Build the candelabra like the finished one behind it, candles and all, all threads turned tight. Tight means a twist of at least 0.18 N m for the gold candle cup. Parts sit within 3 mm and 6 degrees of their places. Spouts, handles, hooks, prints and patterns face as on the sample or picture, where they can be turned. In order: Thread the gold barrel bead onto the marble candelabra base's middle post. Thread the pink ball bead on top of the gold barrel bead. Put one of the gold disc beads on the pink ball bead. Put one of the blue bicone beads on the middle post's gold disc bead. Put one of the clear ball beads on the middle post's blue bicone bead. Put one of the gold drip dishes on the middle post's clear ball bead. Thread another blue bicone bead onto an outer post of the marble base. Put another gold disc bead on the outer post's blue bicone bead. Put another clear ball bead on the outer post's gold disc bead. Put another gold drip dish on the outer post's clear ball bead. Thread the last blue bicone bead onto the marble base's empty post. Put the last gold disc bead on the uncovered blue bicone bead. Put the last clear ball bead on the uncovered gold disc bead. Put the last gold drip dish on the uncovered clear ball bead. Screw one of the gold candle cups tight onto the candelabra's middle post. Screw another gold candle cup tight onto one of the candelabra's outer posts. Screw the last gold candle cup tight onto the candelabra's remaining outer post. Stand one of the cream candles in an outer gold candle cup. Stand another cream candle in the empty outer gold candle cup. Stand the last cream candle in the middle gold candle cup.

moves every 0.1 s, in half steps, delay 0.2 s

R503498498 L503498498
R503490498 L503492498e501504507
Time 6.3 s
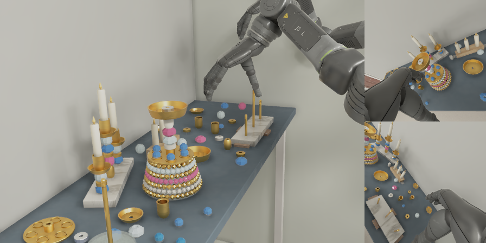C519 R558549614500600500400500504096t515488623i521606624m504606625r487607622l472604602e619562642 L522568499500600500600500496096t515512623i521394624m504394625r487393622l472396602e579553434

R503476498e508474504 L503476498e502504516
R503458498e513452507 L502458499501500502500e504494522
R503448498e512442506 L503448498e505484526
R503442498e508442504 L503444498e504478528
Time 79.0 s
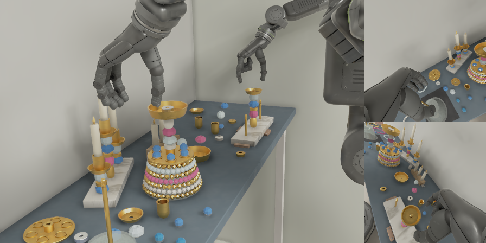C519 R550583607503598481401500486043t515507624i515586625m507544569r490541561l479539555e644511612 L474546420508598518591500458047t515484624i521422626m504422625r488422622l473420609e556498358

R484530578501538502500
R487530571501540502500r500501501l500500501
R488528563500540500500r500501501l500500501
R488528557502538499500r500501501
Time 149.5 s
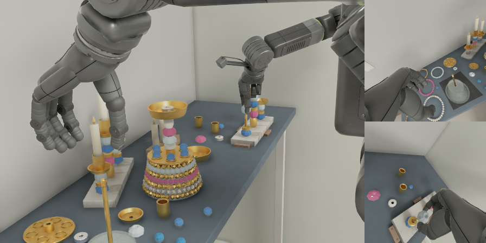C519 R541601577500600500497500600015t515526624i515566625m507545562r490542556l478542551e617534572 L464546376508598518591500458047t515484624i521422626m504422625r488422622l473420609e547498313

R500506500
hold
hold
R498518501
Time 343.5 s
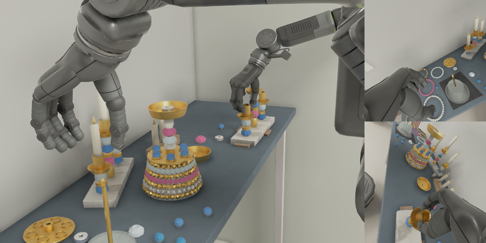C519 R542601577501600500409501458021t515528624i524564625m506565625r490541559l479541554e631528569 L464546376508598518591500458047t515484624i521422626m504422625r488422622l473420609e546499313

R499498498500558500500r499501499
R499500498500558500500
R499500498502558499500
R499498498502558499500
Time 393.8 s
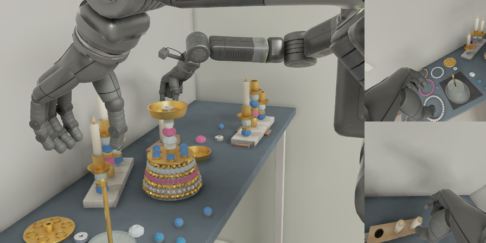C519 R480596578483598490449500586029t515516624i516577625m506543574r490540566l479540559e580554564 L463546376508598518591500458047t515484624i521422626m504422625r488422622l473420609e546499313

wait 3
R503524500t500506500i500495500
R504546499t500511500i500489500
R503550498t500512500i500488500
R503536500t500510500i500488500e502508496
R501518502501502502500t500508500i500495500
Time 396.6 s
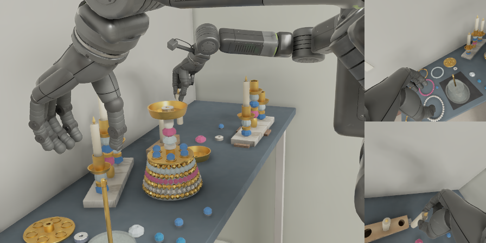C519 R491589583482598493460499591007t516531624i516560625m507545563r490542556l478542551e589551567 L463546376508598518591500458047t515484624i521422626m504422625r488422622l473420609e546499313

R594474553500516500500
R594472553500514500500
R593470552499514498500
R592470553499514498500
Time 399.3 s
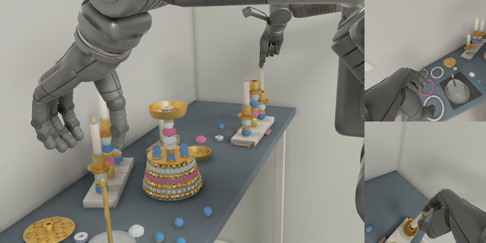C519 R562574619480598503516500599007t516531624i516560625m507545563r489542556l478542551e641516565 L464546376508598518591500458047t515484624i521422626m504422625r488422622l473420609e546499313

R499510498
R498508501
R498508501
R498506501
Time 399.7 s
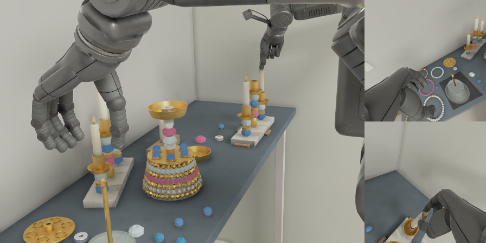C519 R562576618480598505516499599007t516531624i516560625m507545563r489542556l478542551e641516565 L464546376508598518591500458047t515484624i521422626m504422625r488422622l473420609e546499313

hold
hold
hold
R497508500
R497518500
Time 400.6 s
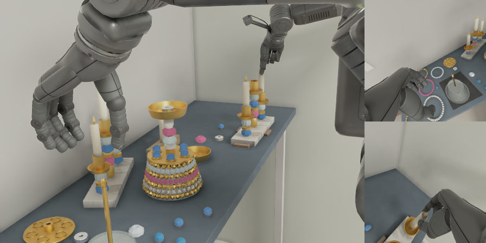C519 R562580618480598504516499599007t516531624i516560625m507545563r489542556l478542551e640517565 L464546376508598518591500458047t515484624i521422626m504422625r488422622l473420609e546499313

hold
hold
Rt501509497i502491497
R497500500500498500500t500501500i500499500
Rt500499500i500501500
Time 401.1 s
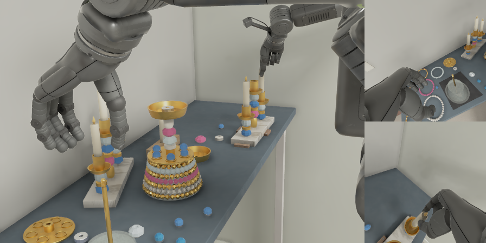C519 R562581618480598504516499599007t516531624i516560625m507545563r489542556l478542551e640517565 L464546376508598518591500458047t515484624i521422626m504422625r488422622l473420609e546499313

R498496501t500499500i499501500
R498476501497500500500t500498500i500502500
R498454501497502500500t500498500i500502500
R497446500t500491500i500510500m500499504r500500503l501498502
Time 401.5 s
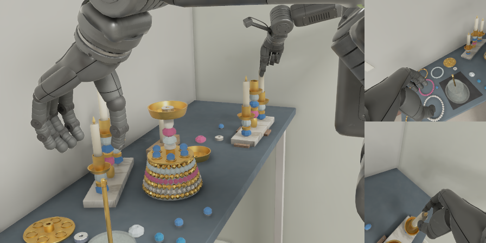C519 R562581618480598504515499599010t515529624i516562625m507545563r489542556l478542551e640517565 L464546376508598518591500458047t515484624i521422626m504422625r488422622l473420609e546499313

R488450494500500500500t500489500i500513500r500499504l501498503
R461462482500494500500m500498507r501497504l501498505
R431478467500488500500i500506500m500500506r500499505l500499504
R411500457500478500500m499500506r500500504
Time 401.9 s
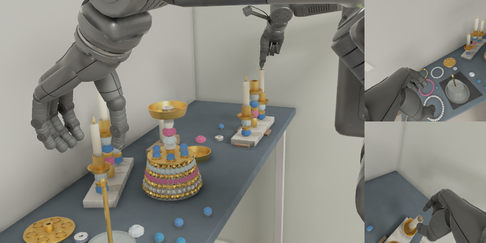C519 R561572618480598503516500599021t515521624i515571625m507544566r490542558l479540553e641516565 L464546376508598518591500458047t515484624i521422626m504422625r488422622l473420609e546499313

R406520451500472500500r500500504l500500502
R406532447500468500500t500500501m500500502r500500502l501500502
R410534446500468500500m500500501r500500502
R412530445500470500500l500500502e446546512
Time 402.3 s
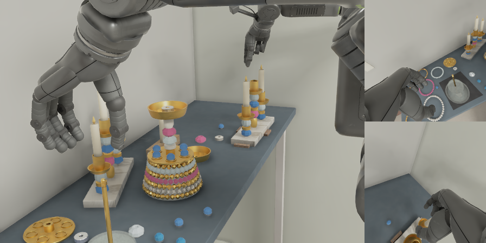C519 R545571609479598500502500600028t515517624i515577625m506543573r490541564l478539557e633525569 L464546376508598518591500458047t515484624i521422626m504422625r488422622l473420609e546499313

R410526443500474500500l500500501e439544509
R407524443500480500500
R406528444500484500500
R406528447500490500500
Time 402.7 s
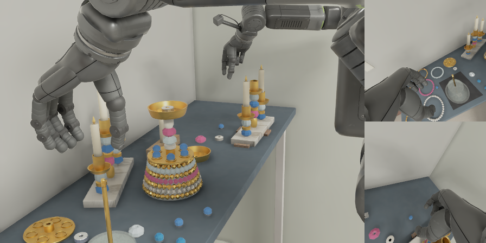C519 R527577597480598496481500598028t515517625i515577625m506543574r490541566l478539559e620536571 L464546376508598518591500458047t515484624i521422626m504422625r488422622l473420609e546499313

R406530451
R408530453500496500500
R408532453500494500500
R408530450500490500500e413526476
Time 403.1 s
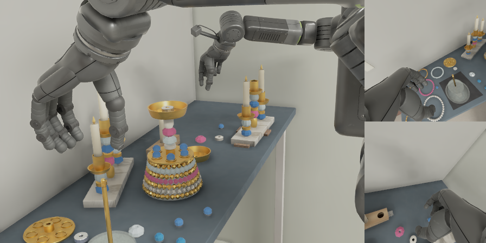C519 R507583586481598494473500596028t515517625i515577625m506543574r490541566l478539559e602547570 L464546376508598518591500458047t515484624i521422626m504422625r488422622l473420609e546499313

R410530446500486500500e419520474
R416528447501484502500
R424530450501486502500
R441524463501488502500
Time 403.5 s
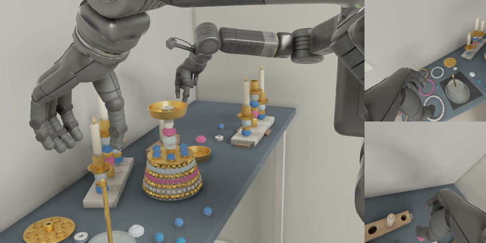C519 R488590575482598493467501594028t515517625i515577625m506543574r490541566l478539559e584553566 L464546376508598518591500458047t515484624i521422626m504422625r488422622l473420609e546499313

R459520473500492500500
R480510488500496500500
hold
R502498503
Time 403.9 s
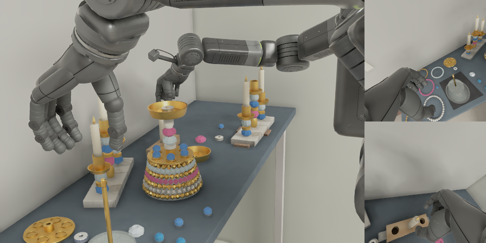C519 R475595567482598492458500591028t515517625i515577625m506543574r490541566l478539559e572556560 L463546376508598518591500458047t515484624i521422626m504422625r488422622l473420609e546499313

hold
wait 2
R502500503
hold
R504500502
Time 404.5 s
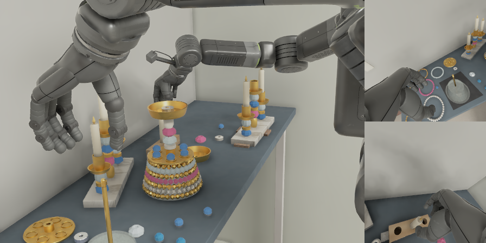C519 R474596566482598492458500591028t515517625i515577625m506543574r490541566l478539559e572557559 L463546376508598518591500458047t515484624i521422626m504422625r488422622l473420609e546499313

hold
hold
hold
R501522502t500506500i500495500
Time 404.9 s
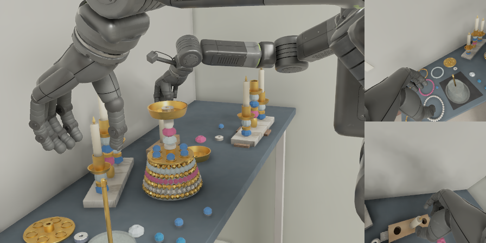C519 R475596566482598492458500591028t515517625i515577625m506543574r490541566l478539559e572557560 L463546376508598518591500458047t515484624i521422626m504422625r488422622l473420609e546499313

R502544499t500512500i500489500
R502550499t500512500i500488500
R501536502t500511500i500488500
R501520502t500505499i500495499
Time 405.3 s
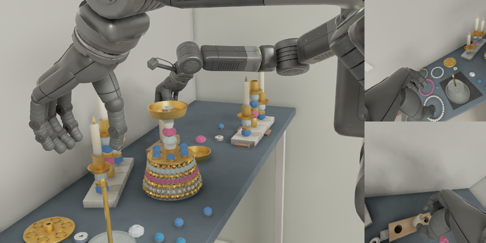C519 R475602566482598492458500591017t515525625i515570626m506543574r490541566l478539559e572559559 L463546376508598518591500458047t515484624i521422626m504422625r488422622l473420609e546499313

Rt500501500i500498500
R500502500500502500500t500506498i501494498
Rt501513496i502486496m500500497r500500497l501501498
R501500502500502500500t502520493i503480493
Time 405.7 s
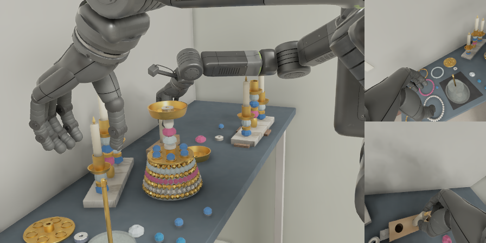C519 R475605566482598492458500591008t515530625i516563625m506543574r490541566l478539559e573561558 L463546376508598518591500458047t515484624i521422626m504422625r488422622l473420609e546499313

R501500502m500500497r500500497l501500497
Rm500500497r500500497l500500498
Rm500500497l500500498
Rm500500497r500500497l500500498
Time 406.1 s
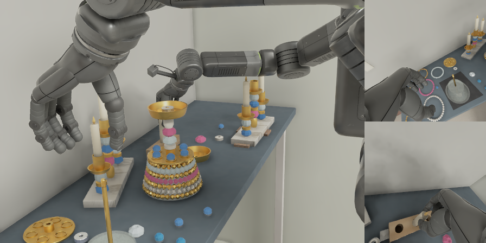C519 R475605566482598492459500591005t515532624i516561625m506543571r490541563l479539557e573561558 L463546376508598518591500458047t515484624i521422626m504422625r488422622l473420609e546499313

hold
R501496502m500500497r500501497l501501498
R501478502
R501456502m500500497r500501498l500501498e499478511
R501446502
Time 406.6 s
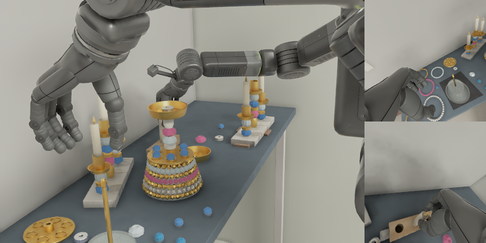C519 R475605566482598492459500591005t515532624i515561625m506544567r490541559l479540554e572561558 L463546376508598518591500458047t515484624i521422626m504422625r488422622l473420609e546499313

R508446504
R531448514498502501500m500501498r499501499l500501499
R557446522
R577446531500502500500
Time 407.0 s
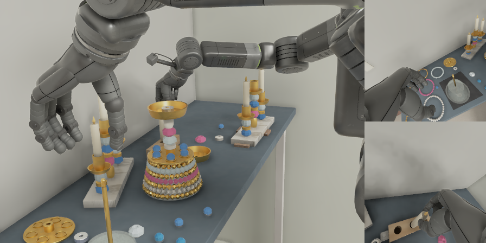C519 R475596566482598492459500591005t515532624i515561625m506544564r490541557l478541552e572557560 L463546376508598518591500458047t515484624i521422626m504422625r488422622l473420609e546499313

R587448537
R590450541499502498500
R590452541499504498500
R590452541e590456524
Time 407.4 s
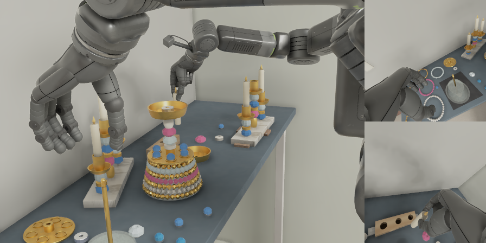C519 R489585572481598493461499592006t515532624i515561625m506545562r490542557l478542551e585552566 L463546376508598518591500458047t515484624i521422626m504422625r488422622l473420609e546499313

R589454540500504500500e590452519
R589452540e591446513
R592454540499504498500e593446506
R592452540
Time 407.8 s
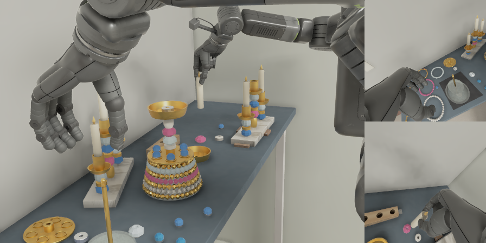C519 R508575580481598493463499593006t515532624i515561625m506545562r490542557l478542551e603544571 L464546376508598518591500458047t515484624i521422626m504422625r488422622l473420609e546499313

R590452541500504500500
R589452540
R588454538499502498500
R587460537
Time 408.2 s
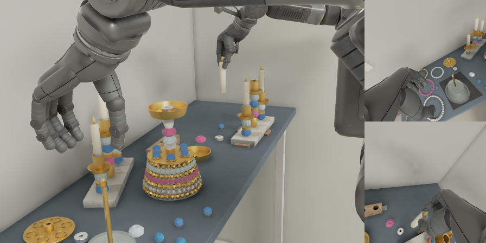C519 R527565588481598494466499594006t515532624i515561625m506545562r490542557l478542551e623532571 L464546376508598518591500458047t515484624i521422626m504422625r488422622l473420609e546499313

R581474533
R568492526500502500500
R548506516
R525508509
